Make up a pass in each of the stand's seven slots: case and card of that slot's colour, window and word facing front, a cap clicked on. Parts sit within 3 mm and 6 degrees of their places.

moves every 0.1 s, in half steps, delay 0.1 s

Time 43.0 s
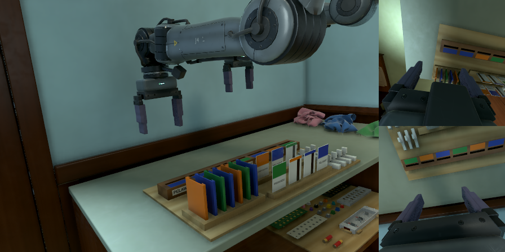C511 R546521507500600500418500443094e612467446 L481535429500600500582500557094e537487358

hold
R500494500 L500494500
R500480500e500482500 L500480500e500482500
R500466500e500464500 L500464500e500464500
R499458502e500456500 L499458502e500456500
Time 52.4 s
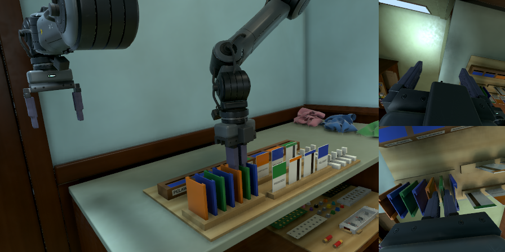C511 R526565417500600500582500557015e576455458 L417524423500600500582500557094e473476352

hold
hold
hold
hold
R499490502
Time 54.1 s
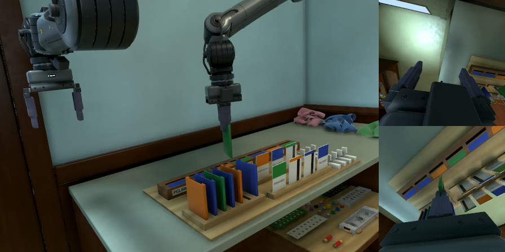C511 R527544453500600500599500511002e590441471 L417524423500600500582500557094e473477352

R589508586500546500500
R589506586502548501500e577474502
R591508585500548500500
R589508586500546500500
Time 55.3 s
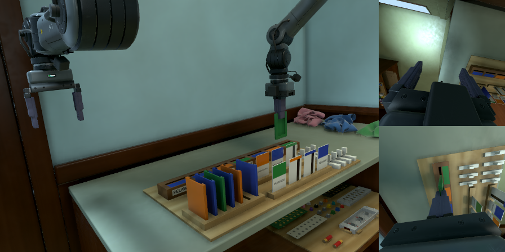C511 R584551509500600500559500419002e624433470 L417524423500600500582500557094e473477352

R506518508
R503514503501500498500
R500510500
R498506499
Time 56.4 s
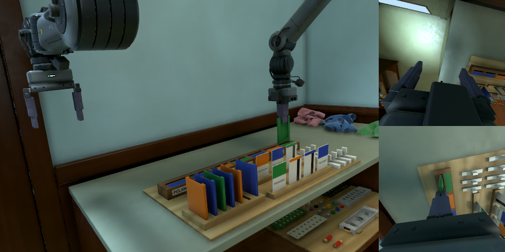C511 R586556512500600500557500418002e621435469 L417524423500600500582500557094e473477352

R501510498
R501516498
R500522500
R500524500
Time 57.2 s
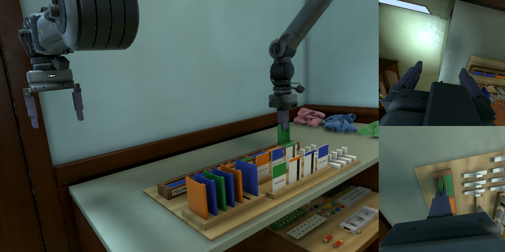C511 R587562511500600500557500418002e617440468 L417524423500600500582500557094e473477352

hold
hold
R500500500500500500515
R500500500500500500507
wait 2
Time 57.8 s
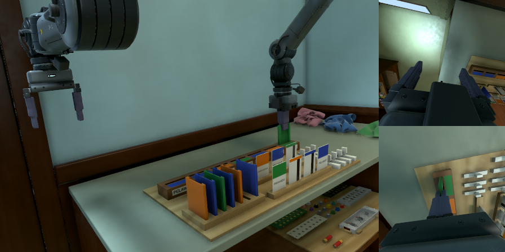C511 R587563511500600500557500418002e617440468 L417524423500600500582500557094e473477352

hold
hold
hold
hold
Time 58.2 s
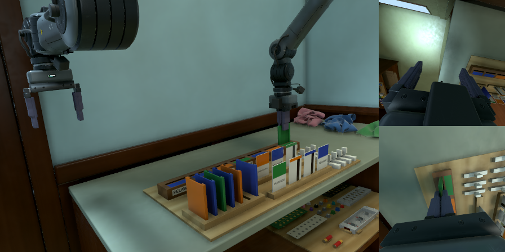C511 R587563511500600500557500418007e617440468 L417524423500600500582500557094e473477352

hold
R500484500
R498468499500500500508e519474508
R498460499
R493462489
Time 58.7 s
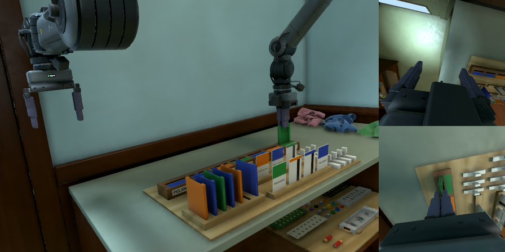C511 R587559511500600501557500418007e619437469 L417524423500600500582500557094e473477352

R481466470
R466472450500496500500
R449482428500480500500
R440492410498464499500
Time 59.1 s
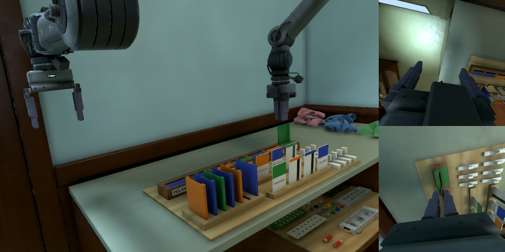C511 R582551505500600501558501419015e625432469 L417524423500600500582500557094e473477352

R435498400497454500500
R432500401499450502500
R435502400500448500500e474510506
R434502399500448500500
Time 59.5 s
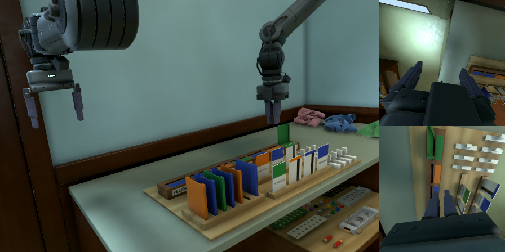C511 R568550484500600500581500442015e624433469 L417524423500600500582500557094e473477352

R432500403500450500500
R434502402500450500500
R434502402500450500500
R432502401498450499500
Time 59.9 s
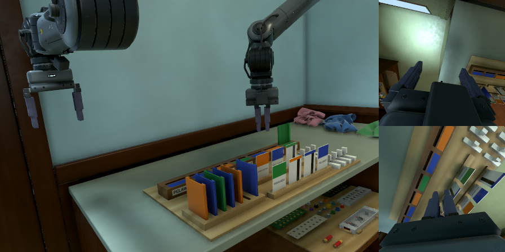C511 R554550462500600501598500478015e615438470 L417524423500600500582500557094e473477352

R432502401498450499500
R434502402500450500500e416528491
R435502403500450500500
R432502403500450500500
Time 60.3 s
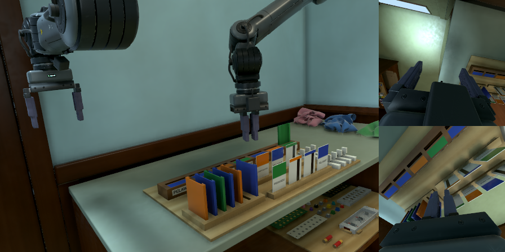C511 R539551440500600500599500517015e598445468 L417524423500600500582500557094e473477352

R437506404500452500500
R443508412500456500500
R456512434500470500500
R472516458500486500500
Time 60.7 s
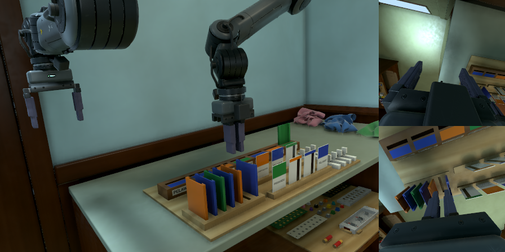C511 R525552419500600501586500552015e578452462 L417524423500600500582500557094e473476352

R487530481
R497542495
R500542500
R500536500499500502500
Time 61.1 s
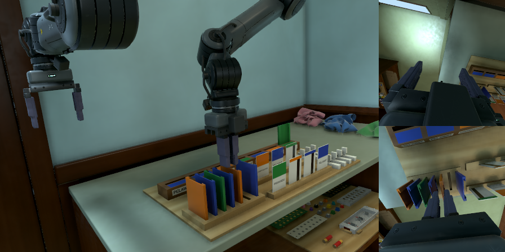C511 R521559413500600501582499557015e572455457 L417524423500600500582500557094e473476352

R500526500
R502514501
hold
R500502500
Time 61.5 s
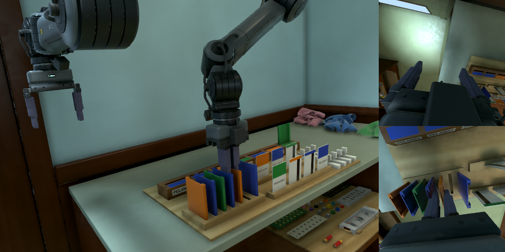C511 R521565413500600500582500557015e572457455 L417524423500600500582500557094e473476352

hold
R500500500
R500498500500500500485
hold
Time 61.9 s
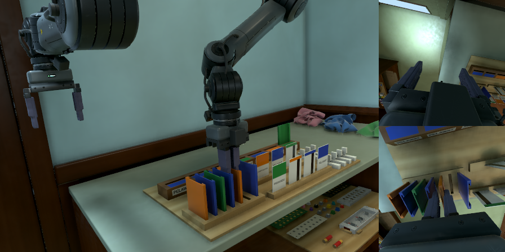C511 R521565413500600500582500557015e572457455 L417524423500600500582500557094e473476352

hold
hold
hold
hold
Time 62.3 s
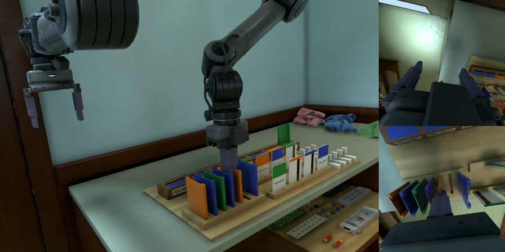C511 R521565413500600500582500557002e572457455 L417524423500600500582500557094e473476352

R499498502
R499484502
R500462500
R500428500
R502400504e500466534
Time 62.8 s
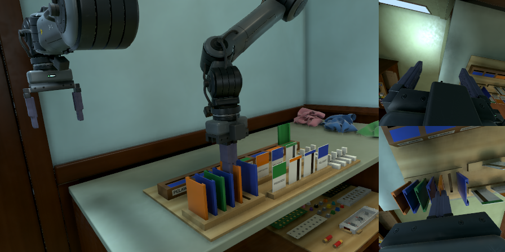C511 R521560413500600500582500557002e573456456 L417524423500600500582500557094e473476352

R513392524500510500500e511454543
R525400548501522498500e519436555
R543430576500538497500e548438554
R555464596498552499500e587452545
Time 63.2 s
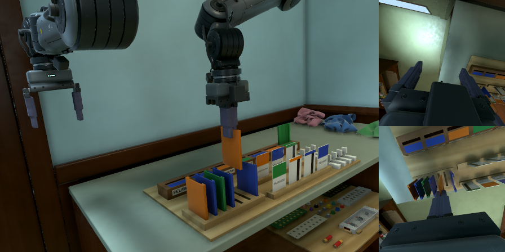C511 R524538419499600500587501550002e576446466 L417524423500600500582500557094e473477352

R563492606498558499500
R563508608500558500500
R560514609500558500500
R563516608500556500500
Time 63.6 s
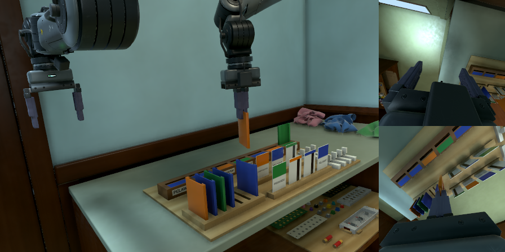C511 R537534441500600500599500510002e597437474 L417524423500600500582500557094e473477352

R563516608500556500500
R560516609500558500500
R560516609500558500500
R563516608500556500500
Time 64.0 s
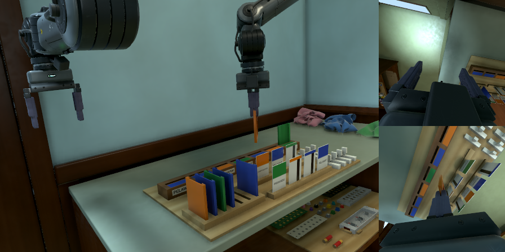C511 R550538465500600500594500466002e615432473 L417524423500600500582500557094e473477352

R561518607501556498500
R558524604501556498500
R551534591502548501500
R543542573502538501500
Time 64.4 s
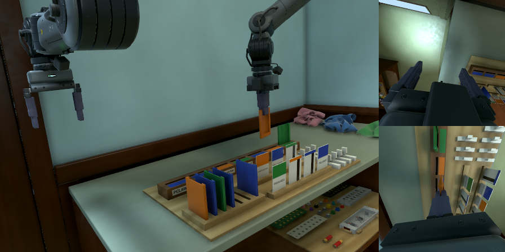C511 R564543489500600500571499429002e621430472 L417524423500600500582500557094e473477352

R523544541500520500500
R504542514
R499532502
R500522497501500498500
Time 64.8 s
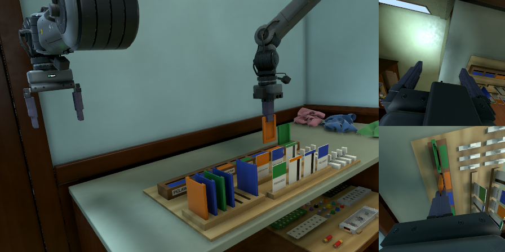C511 R569552500500600499557500418002e618435471 L417524423500600500582500557094e473477352

R500512500
R500508500
hold
hold
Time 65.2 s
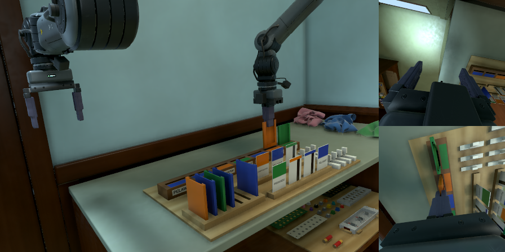C511 R570555500500600500557500418002e617437470 L417524423500600500582500557094e473477352

hold
R500502500
R500504500
R498510499
R500516500
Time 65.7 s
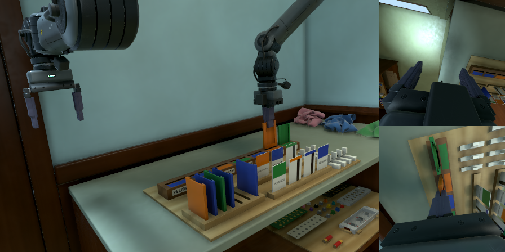C511 R570556500500600500557500418002e616437470 L417524423500600500582500557094e473477352

R500522500
R500522500
R500520500
R500514500
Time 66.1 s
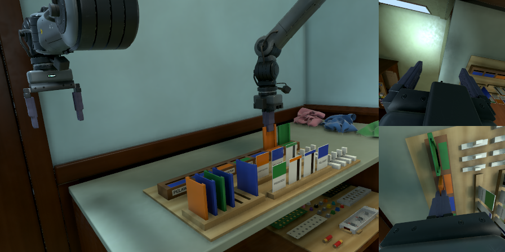C511 R569560499500600500557500418002e614440469 L417524423500600500582500557094e473477352

R500508500
hold
hold
hold
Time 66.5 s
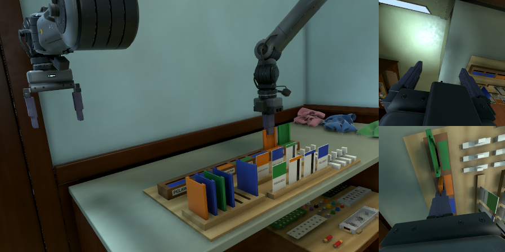C511 R569563499500600500557500418002e613441469 L417524423500600500582500557094e473477352

hold
R500500500500500500514
R500500500500500500507
hold
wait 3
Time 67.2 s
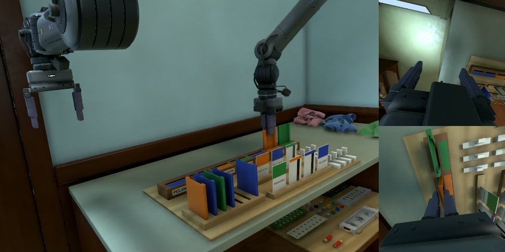C511 R569563499500600500557500418008e613441469 L417524423500600500582500557094e473477352

hold
hold
hold
hold
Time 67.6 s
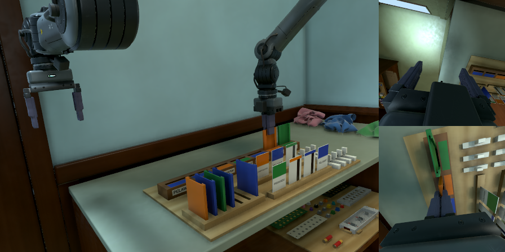C511 R569563499500600500557500418007e613441469 L417524423500600500582500557094e473477352

R500484500
R500466500500500500508
R498452499500496500500
R495446490500490500500
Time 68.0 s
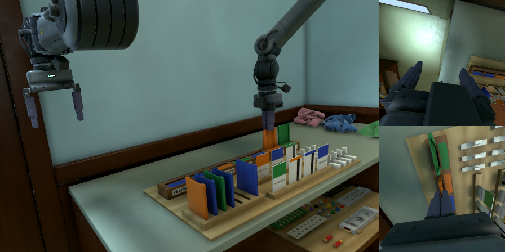C511 R569558499500600500558500418007e615439469 L417524423500600500582500557094e473477352

R489452475500480500500
R481462458499470502500e518474507
R469474434499460502500
R459484415500450500500
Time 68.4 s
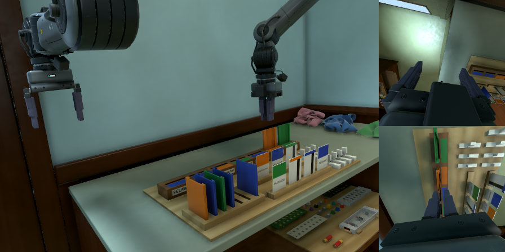C511 R566548492500600500572500430015e621433471 L417524423500600500582500557094e473477352

R452496402500444500500
R449504396500442500500
R450508392498440499500
R450510392498438499500
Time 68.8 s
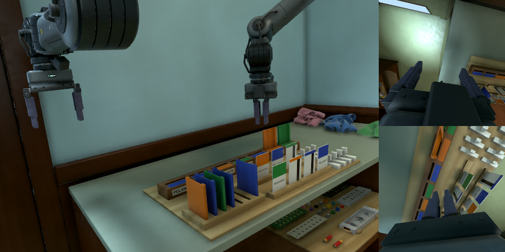C511 R555547470500600500594500467015e618434471 L417524423500600500582500557094e473477352

R450510395500440500500e443524502
R449510394500440500500
R447508395500440500500
R449510394500440500500
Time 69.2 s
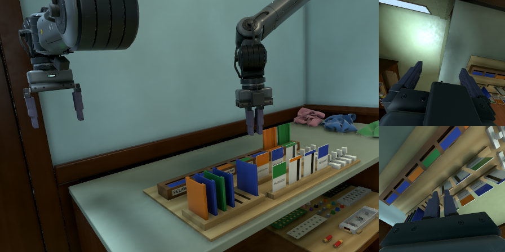C511 R544549446500600500599500514015e606440471 L417524423500600500582500557094e473477352

R453514397500442500500
R457516406500448500500
R466518432500466500500
R478520458500482500500
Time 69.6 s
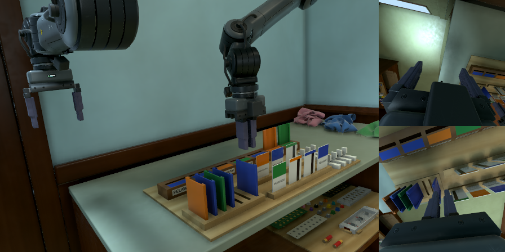C511 R534552425500600500585500553015e589448467 L417524423500600500582500557094e473477352

R491532479
R498544493
R500542500
R500534500
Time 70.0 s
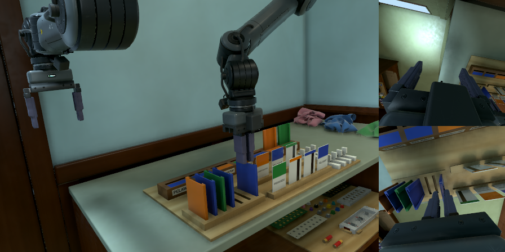C511 R532560421500600501582500557015e584452463 L417524423500600500582500557094e473477352

R502524501
R502514501
R500506500
hold
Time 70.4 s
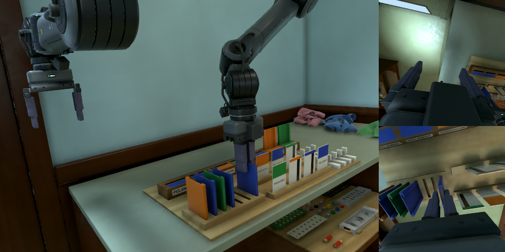C511 R532565421500600501582500557015e583454461 L417524423500600500582500557094e473477352

hold
R500500500500498500485
hold
hold
hold
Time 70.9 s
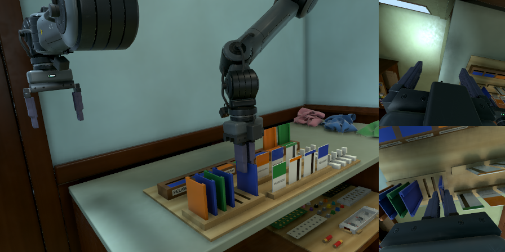C511 R532565421500600500582500557015e583454461 L417524423500600500582500557094e473477352

hold
hold
R500498500
R500484500
